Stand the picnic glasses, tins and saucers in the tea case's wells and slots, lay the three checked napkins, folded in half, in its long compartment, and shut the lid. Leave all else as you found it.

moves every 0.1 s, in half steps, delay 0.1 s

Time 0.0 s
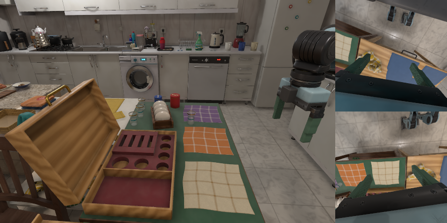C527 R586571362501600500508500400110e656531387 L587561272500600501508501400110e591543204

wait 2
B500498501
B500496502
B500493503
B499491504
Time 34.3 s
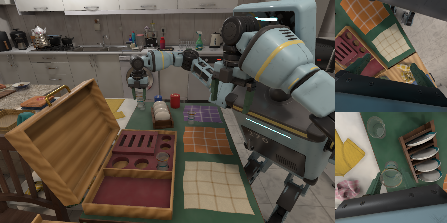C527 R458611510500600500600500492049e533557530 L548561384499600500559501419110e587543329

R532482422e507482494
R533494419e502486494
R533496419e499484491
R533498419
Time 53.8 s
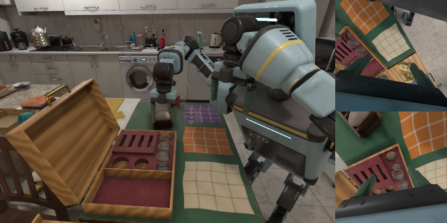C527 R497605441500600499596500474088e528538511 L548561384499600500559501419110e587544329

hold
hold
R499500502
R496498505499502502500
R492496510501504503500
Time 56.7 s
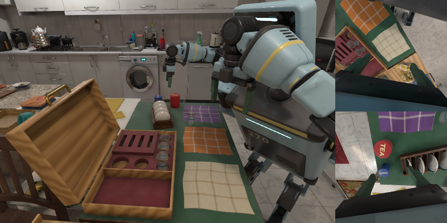C527 R503600543493599509509509401088e582558542 L548561384499600500559501419110e587544328

R535546537491518495500e522540510
R532542529491516495500e521536508
R526536521491512495500e515530506
R520528516493508495500e511522504
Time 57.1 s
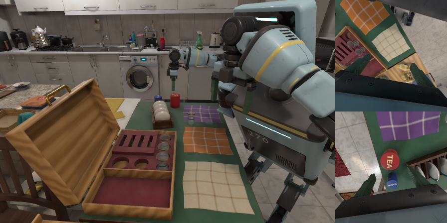C527 R511610550498600503496502400088e587567544 L548561384499600500559501419110e587544328

R515520512497506497500e507516503
R509512505
R504504501
hold
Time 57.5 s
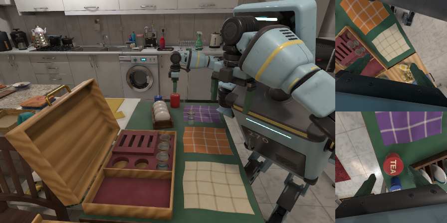C527 R513613552500600500493500400088e589570545 L548561384499600500559501419110e587543328

hold
R499506497
R499514497
R500526496
R498538493
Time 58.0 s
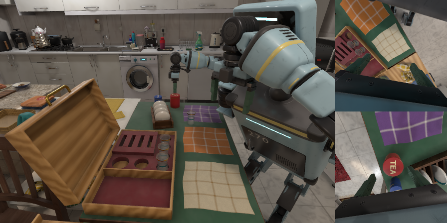C527 R513615552500600500493500400088e589571545 L548561384499600500559501419110e587543328

R500548494
R500554496
R498552499
R500544500
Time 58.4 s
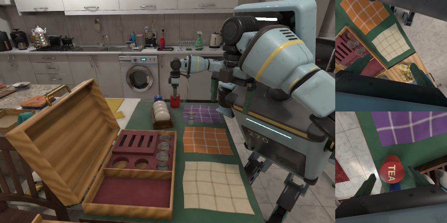C527 R513625551500600500493500400088e590573546 L548561384499600500559501419110e587543328

R500530500e499516502
R500518500
R500510500
hold
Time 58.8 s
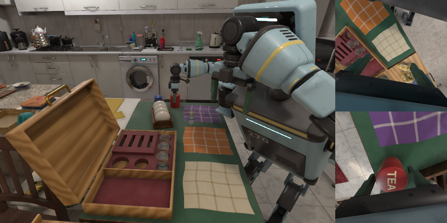C527 R513631551500600500493500400088e590576546 L548561384499600500559501419110e587544328

hold
hold
R500498500500500500494
hold
R500500500500500500494
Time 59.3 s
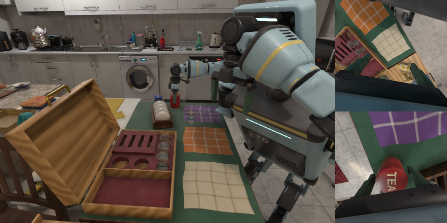C527 R513632551500600500493500400088e590577546 L548561384499600500559501419110e587544329

R500500500500500500494
hold
R500500500500500500494
hold
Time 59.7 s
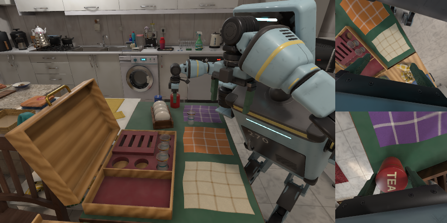C527 R513632551500600500493500400071e590576546 L548561384499600500559501419110e587544329

R500500500500500500494
hold
R500500500500500500494
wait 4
R500490500
R500478500
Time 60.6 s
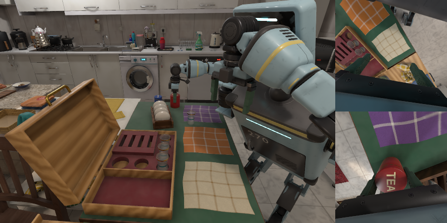C527 R513632551500600500493500400067e590576546 L548561384499600500559501419110e587544329

R500458500
R500438500
R501422498e494480498
R501414498
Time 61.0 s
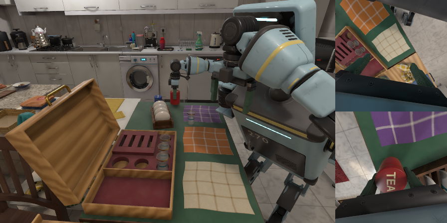C527 R513624551500600500493500400067e590573545 L548561384499600500559501419110e587544329

R498412493498500499500
R496416483
R485436460
R477460438
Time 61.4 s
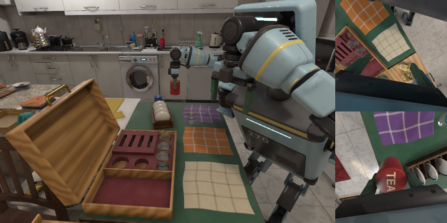C527 R513605549500600500493500400067e588567544 L548561384499600500559501419110e587543328

R470480422
R468494417
R470500416e459496501
R470500416e455498500
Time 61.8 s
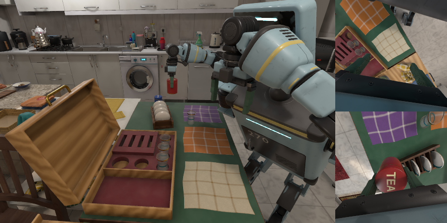C527 R507600534500600500493500400067e581563544 L548561384499600500559501419110e587543328

R470500416e449494498
R469500413e444494496
R468498415e441490492
R470498416e446472484
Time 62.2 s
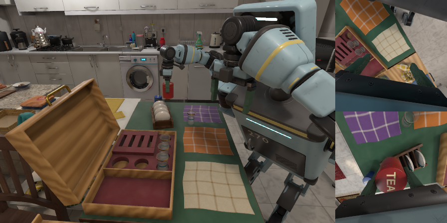C527 R500600515500600500493500400067e570561544 L548561384499600500559501419110e588543329

R468500415e443472480
R468500415
R468500415
R468502417
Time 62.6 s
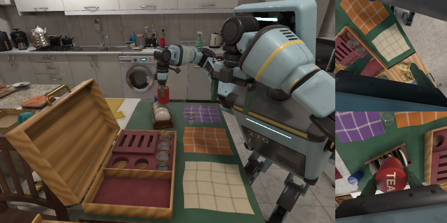C527 R494600497501600500493500400067e556557540 L548561384499600500559501419110e587543328

R468502417
R469502419
R471502429
R476502439
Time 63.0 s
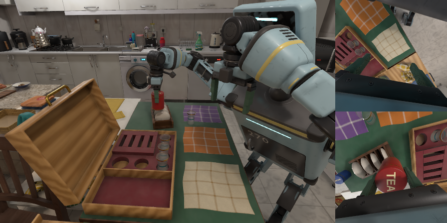C527 R487600479500600501493501400067e538561534 L548561384499600500559501419110e587543329

R476500446e461484468
R473500441e479438455
R470500433e481422443
R467500425e472432434
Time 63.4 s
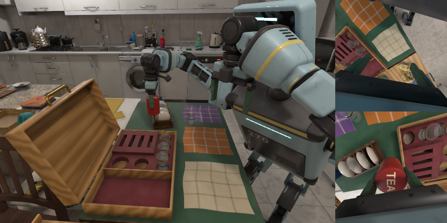C527 R481601467501600501492501400067e529557526 L548561384499600500559500419110e587543329

R464500422e467444430
R463502417e465452423
R461504417e467460419
R461504417
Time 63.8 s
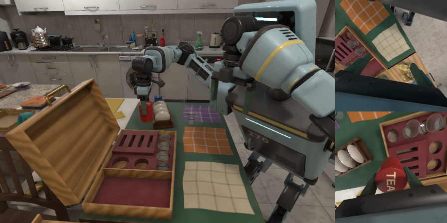C527 R474602450501600501492501400067e521544510 L548561384499600500559501419110e587543329

R462502419
R462502419
R461502418e466502421
R461502418e459522429
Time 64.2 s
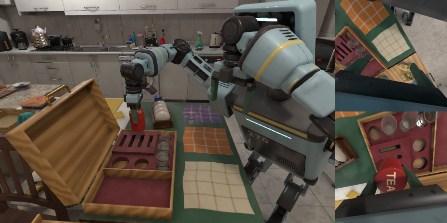C527 R465603433501600501492501400067e514539492 L548561384499600500559501419110e587543329

R461502418e457536432
R461504418e460544431
R462508419e462550426
R466522427e470550433
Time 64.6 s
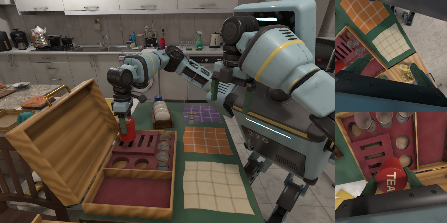C527 R457604415501600501493501400067e504546476 L548561384499600500559501419110e587544329

R472544440e475548441
R481560461e480544462
R490564481e485538488
R497552497
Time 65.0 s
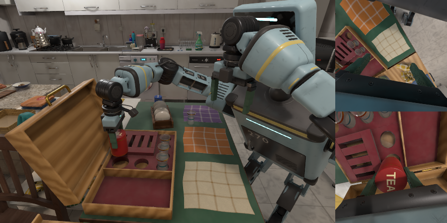C527 R451612402500600501493501400067e498556463 L548561384499600500559501419110e587543329

R500534500
R500516500
R500506500
hold
